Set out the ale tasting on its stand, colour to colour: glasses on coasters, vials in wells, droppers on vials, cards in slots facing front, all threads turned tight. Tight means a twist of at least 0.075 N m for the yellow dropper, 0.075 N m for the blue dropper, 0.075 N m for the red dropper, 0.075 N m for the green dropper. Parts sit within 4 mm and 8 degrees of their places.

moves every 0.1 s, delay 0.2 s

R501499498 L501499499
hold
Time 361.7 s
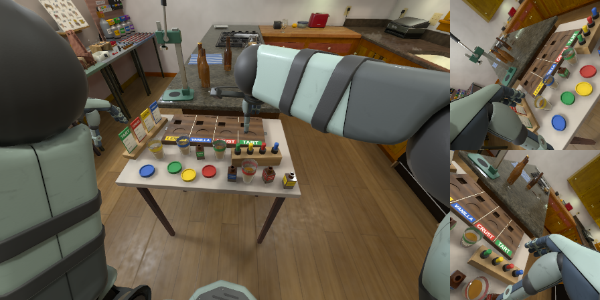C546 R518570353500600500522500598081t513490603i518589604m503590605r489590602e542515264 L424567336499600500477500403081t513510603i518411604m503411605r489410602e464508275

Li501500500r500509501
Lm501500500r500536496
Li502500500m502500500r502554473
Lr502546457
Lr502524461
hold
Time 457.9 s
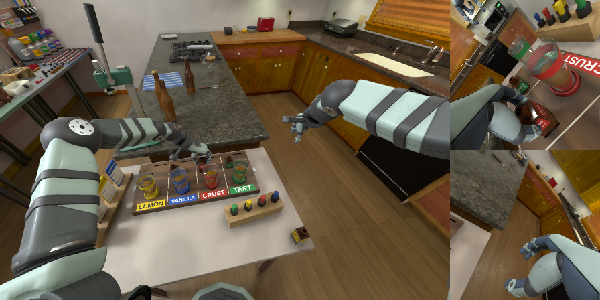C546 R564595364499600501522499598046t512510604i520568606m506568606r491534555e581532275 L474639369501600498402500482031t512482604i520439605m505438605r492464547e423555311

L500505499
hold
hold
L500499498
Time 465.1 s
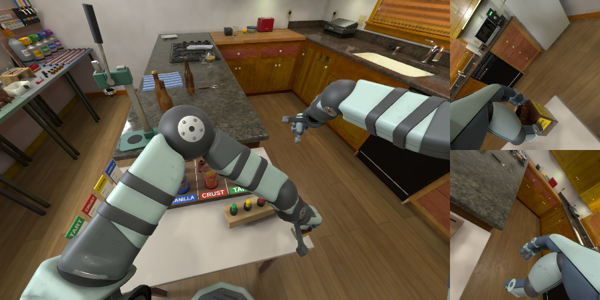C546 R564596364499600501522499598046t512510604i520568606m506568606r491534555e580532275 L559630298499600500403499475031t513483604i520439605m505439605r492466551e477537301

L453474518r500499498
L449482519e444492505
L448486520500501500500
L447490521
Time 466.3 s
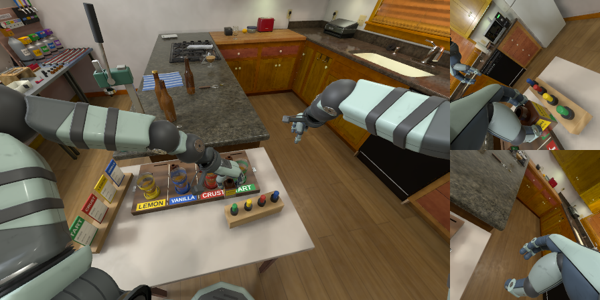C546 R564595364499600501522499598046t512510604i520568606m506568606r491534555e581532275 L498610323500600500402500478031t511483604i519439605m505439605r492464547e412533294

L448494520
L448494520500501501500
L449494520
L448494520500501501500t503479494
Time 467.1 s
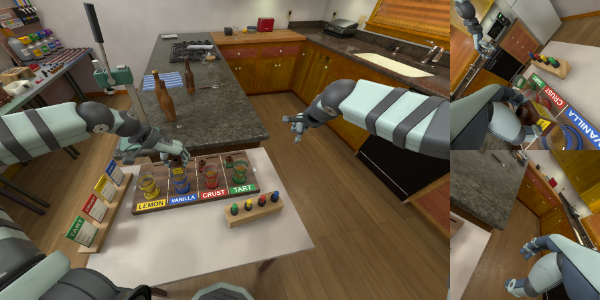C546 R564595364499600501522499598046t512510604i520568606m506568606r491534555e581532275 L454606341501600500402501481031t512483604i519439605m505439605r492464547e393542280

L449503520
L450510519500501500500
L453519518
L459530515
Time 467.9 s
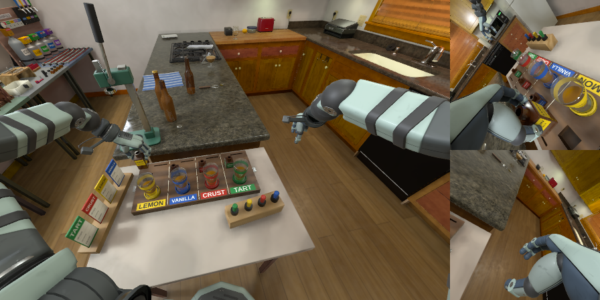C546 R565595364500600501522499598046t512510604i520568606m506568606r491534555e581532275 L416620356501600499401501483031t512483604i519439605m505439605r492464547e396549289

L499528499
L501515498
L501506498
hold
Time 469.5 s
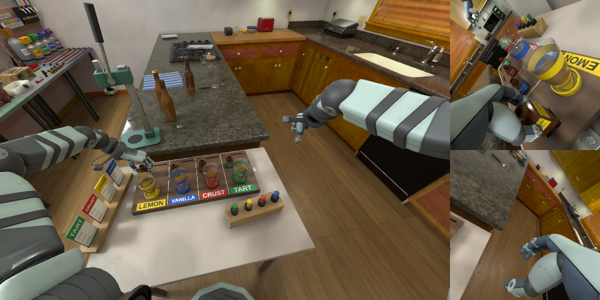C546 R565595364500600501522499598046t512510604i520568606m506568606r491534555e581532275 L414637357500600500401500483031t512483604i519439605m505439605r492464547e395556292

L501502499499501499500
L501506499
L500510498
L500512498
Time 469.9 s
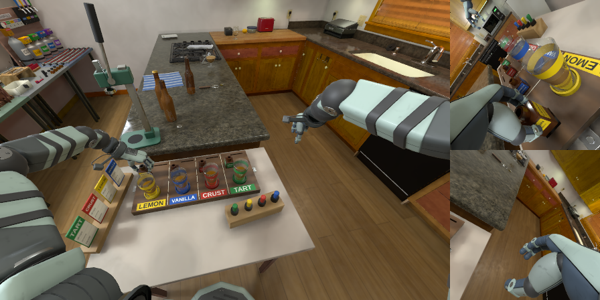C546 R565595364500600501522499598046t512510604i520568606m506568606r491534555e581532275 L414638357501600499401501484031t512483604i519439605m505439605r492464547e396557293

L501510498
L501505498
hold
hold
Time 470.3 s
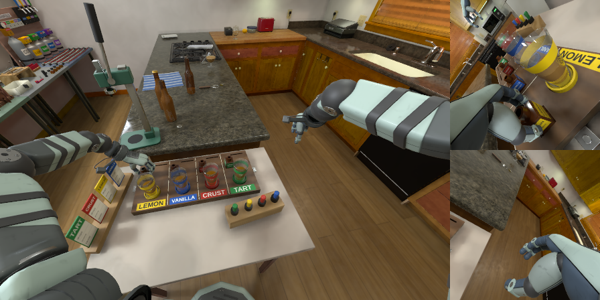C546 R565595364500600501522499598046t512510604i520568606m506568606r491534555e581532275 L414642357501600499401501484031t512483604i519439605m505439605r492464547e396559294

L501499499t501484497i500508499m500508498
L501500499t500495499i500503499m500503499
Lt500501500i500499500m500499500
L500500498
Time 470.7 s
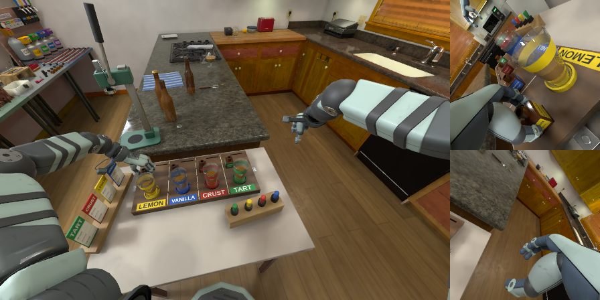C546 R565595364500600501522499598046t512510604i520568606m506568606r491534555e581532275 L414643357501600499401501484032t512484605i520439606m505439605r492464547e396560294

Li500499500m500499500
Lt500501500i500499500m500499500
Lt500503500i500497500m500497500
Lt500507500i500493500m500493500r500501502
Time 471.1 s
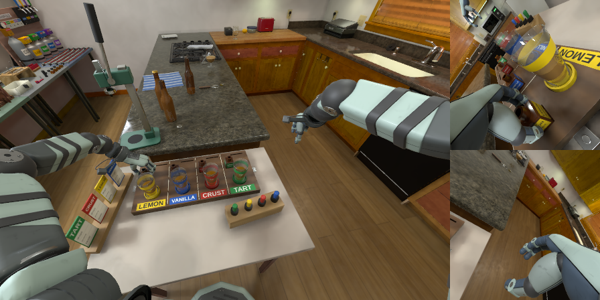C546 R565595364499600501522499598046t512510604i520568606m506568606r491534555e581532275 L414643357501600499401501484035t512485605i520438605m505438605r492464547e396560294

Lt501505500i500494500m500494500r500502505
Lt501502500i500497500m500497500r500502506
Lr500501505
L501493498r500500504
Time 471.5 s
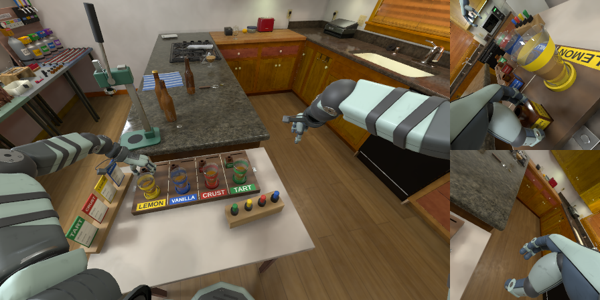C546 R565595364500600501522499598046t512510604i520568606m506568606r491534555e581532275 L414643357501600499401501484045t512490605i520432605m505432605r492465549e396560294

L501482498
L502467498t500499500m500501500r500500502e499487495
L504453498500499500500t500493499i500503499m500503499
L515450495500497500500t500499500i500501500m500502500
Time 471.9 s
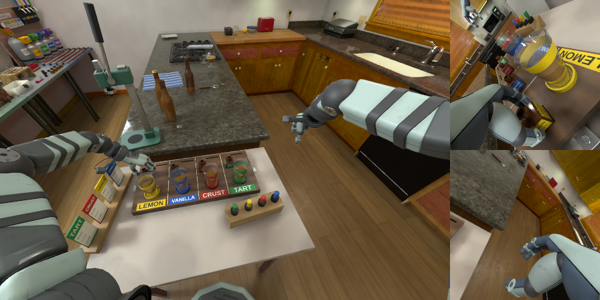C546 R565595364500600501522499598046t512510604i520568606m506568606r491534555e581532275 L414639357501600499401501484046t513490605i520432605m505432605r492466555e395557292

L531458490500492501500t500496500i500502500m500503500
L546470485500489500500t500501500m501500500
L553481483500487500500
L556490483500486500500t500501500m500499500
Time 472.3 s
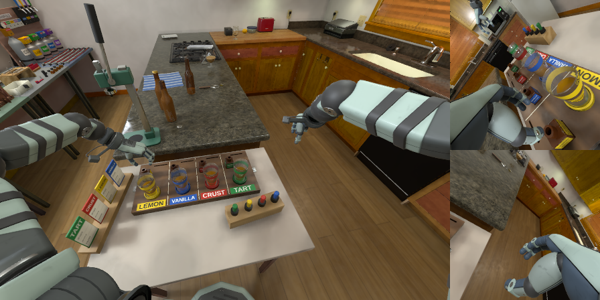C546 R565596364499600501522500598046t512510604i520568606m506568606r491534555e581532275 L420623355501600500402501478041t513487604i520433605m505434605r492466555e393550287

L557495483500485500500
L558497482500485500500e502500503
L558498482500486500500e508495509
L558499482500486500500
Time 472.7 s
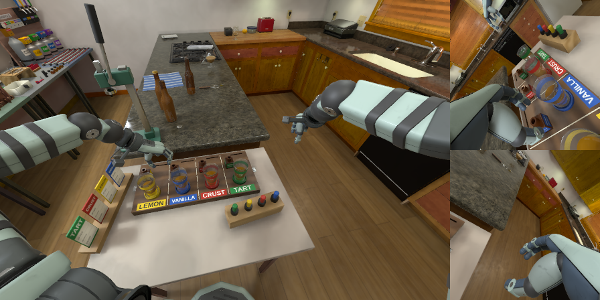C546 R565596364500600501522499598046t512510604i520568606m506568606r491534555e581532275 L446618348501600500410500457041t513487604i520434605m505434605r492466555e390549282

L558499482500485499500
L558499482500485499500
L557500482500485500500
L558500483500486500500
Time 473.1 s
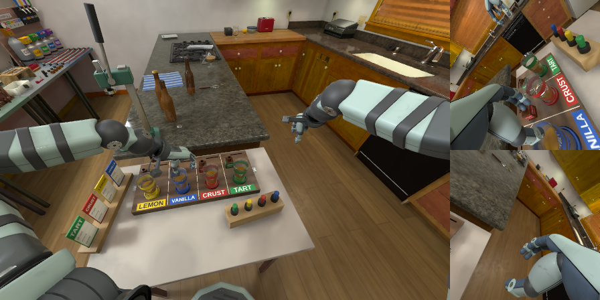C546 R565595364500600501522499598046t512510604i520568606m506568606r491534555e581532275 L466618342500600499419500441041t513487604i520434605m505434605r492466555e396544287

L558499483500485500500e561476527
L558499483501485500500
L557500482501485499500
L557501482500485499500
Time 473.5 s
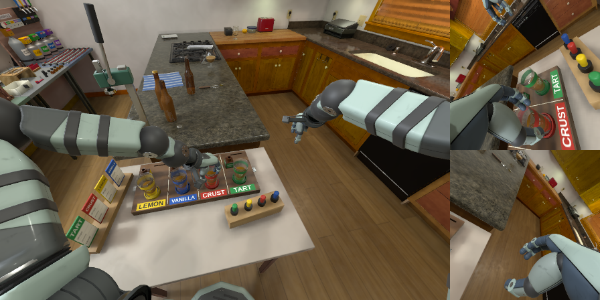C546 R564595364500600501522499598046t512510604i520568606m506568606r491534555e581532275 L493618334499600499436499424041t513487604i520434605m505434605r492466555e424531300

L557501482500485500500
L557503482500486500500
L556506483500486500500e574506492
L546510485500488499500
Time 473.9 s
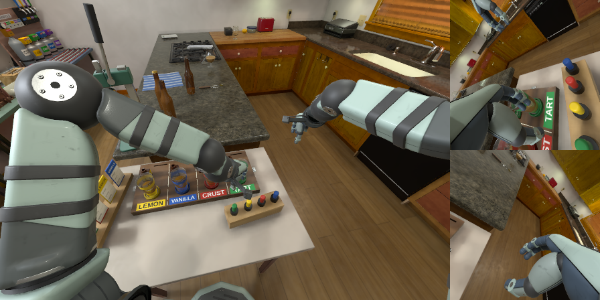C546 R564595364499600501522499598046t512510604i520568606m506568606r491534555e580532275 L516619327499600500453499412041t513487604i520434605m505434605r492466555e458525300

L530514489500492499500
L514513494500496500500
hold
hold
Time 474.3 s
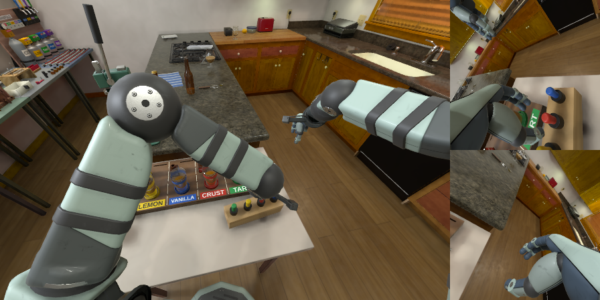C546 R564596364499600501522499598046t512510604i520568606m506568606r491534555e580532275 L533624322499600499467499406041t513487604i520434605m505434605r492466555e476530297

hold
hold
hold
hold
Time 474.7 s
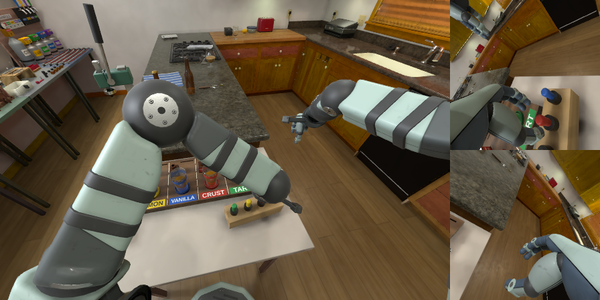C546 R564596364499600501522499598046t512510604i520568606m506568606r491534555e580532275 L534625322499600500467499406041t513487604i520434605m505434605r492466555e477530297

L498500500
L497500500
L498500500
hold
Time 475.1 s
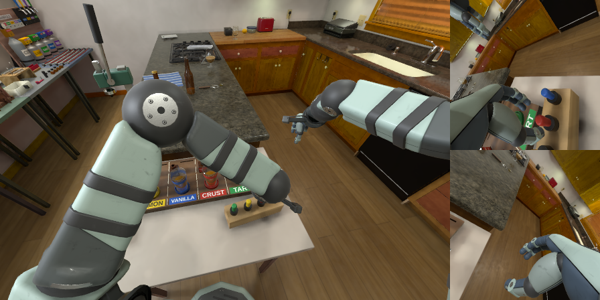C546 R564596364499600501522499598046t512510604i520568606m506568606r491534555e580532275 L534625322499600500467499406041t513487604i520434605m505434605r492466555e477530297

hold
L499508498
L498518498500499499500
L498528498
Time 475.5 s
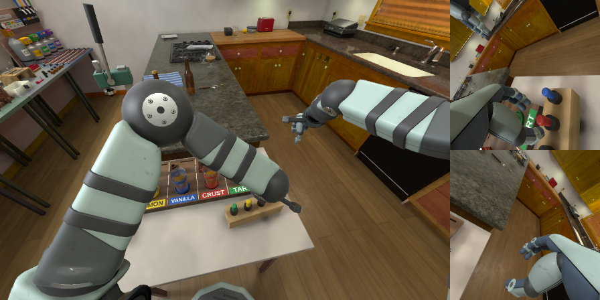C546 R564596364499600501522499598046t512510604i520568606m506568606r491534555e580532275 L533625323499600500467499406041t513487604i520434605m505434605r492466555e477531298

L499532499t500498500i500502500m500502500
L499527499t500495500i500505500m500505500
L499519499t500491500i500508500m500508500
L499509499t500489500i500510500m500511500
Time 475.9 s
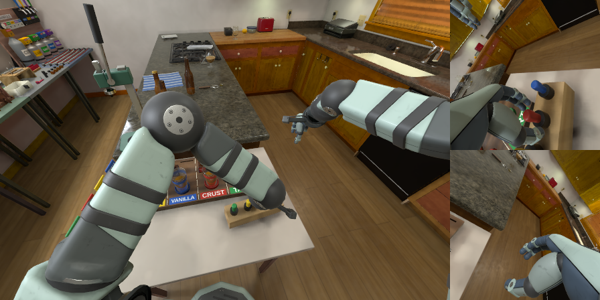C546 R564596364499600501522499598046t512510604i520568606m506568606r491534555e580532275 L533635322500600499468499405040t513487604i520435605m505434605r492466555e481537300

Lt500496500i500502500m500502500
Lt500501500i500501500m500501500
Lt500496499i500502499m500502499
Lt501489497i499507498m500507498r500500498
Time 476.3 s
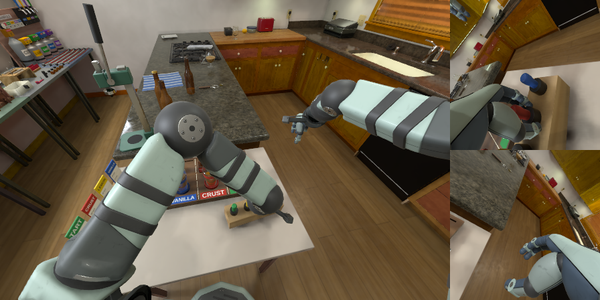C546 R564596364499600501522499598046t512510604i520568606m506568606r491534555e580532275 L533640322500600500468499405025t513480605i520442606m505442606r492466555e483540301

Lt502482495i499509498m500509497
L499498499r500500497
L499489499i499508498
L499477499t501485496m500508497r500500498
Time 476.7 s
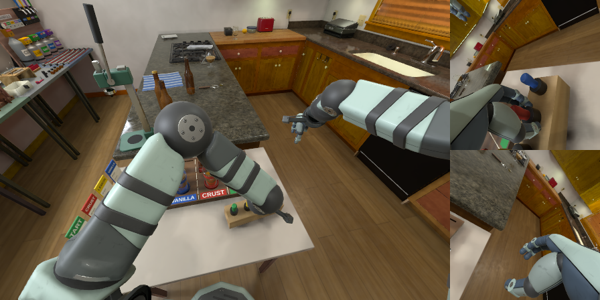C546 R564596364499600501522499598046t512510604i520568606m506568606r491534555e580532275 L533640322500600500468499405022t513478604i520443605m505443605r492466554e483540301

L498461500r500500498
L495450502500498500500r500500498e479472491
L483452511500490500500e477475492
L470461521500481500500r500500498e478481494
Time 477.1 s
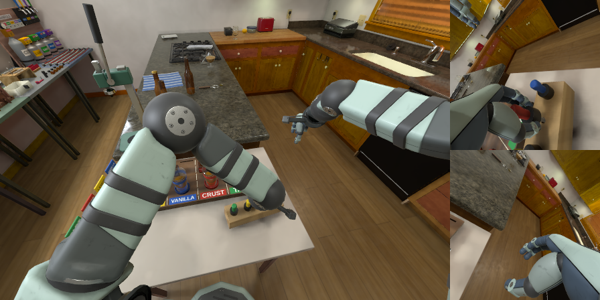C546 R564596364499600501522499598046t512510604i520568606m506568606r491534555e580532275 L533629322500600500468500405022t513478604i520444605m505444605r492466551e477531298

L461473529500474500500e481489498
L457482533500471501500
L455487534500470501500r500499498
L454488534500470501500
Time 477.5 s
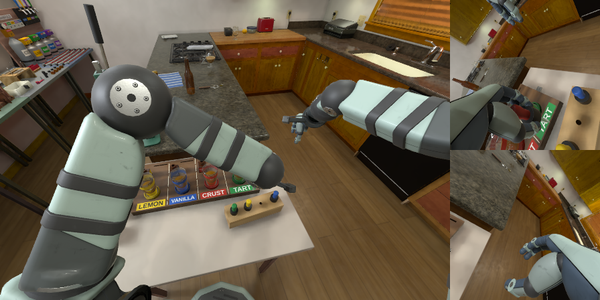C546 R564596364499600501522499598046t512510604i520568606m506568606r491534555e580532275 L521614332500600500497500400022t513478604i520444605m505444605r492466549e469525296

L454488534501469500500e495499500
L454488534501469500500e499500500
L454487534500470501500r500499499e503502501
L454488534500470501500e508505502
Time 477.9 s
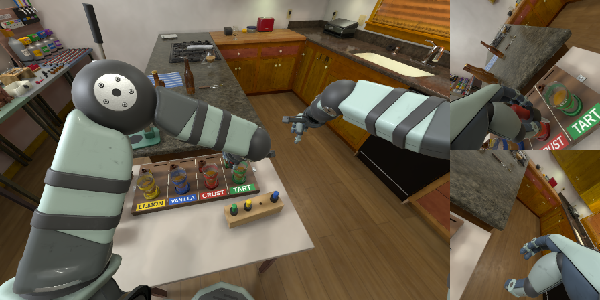C546 R564595364499600501522499598046t512510604i520568606m506568606r491534555e580532275 L502609347500600500540500408022t513478604i520444605m505444605r492465547e466524296

L455492534500470501500e514509504
L457498533500471501500e514518511
L464516527501476500500
L474535518501483500500
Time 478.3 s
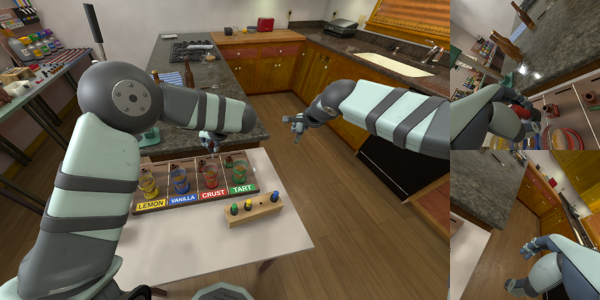C546 R564596364499600501522499598046t512510604i520568606m506568606r491534555e580532275 L483605362499600499575500434022t513478604i520444605m505444605r492464547e469528299

L485538509500491501500
L494529502
L499516499
L500507497501500500500
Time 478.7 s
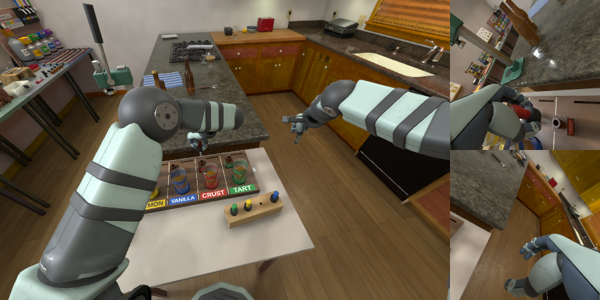C546 R564596364499600501522500598046t512510604i520568606m506568606r491534555e581532274 L474617369499600499588500452022t513478604i520444605m505444605r492464547e471538305

L500501498
hold
hold
hold
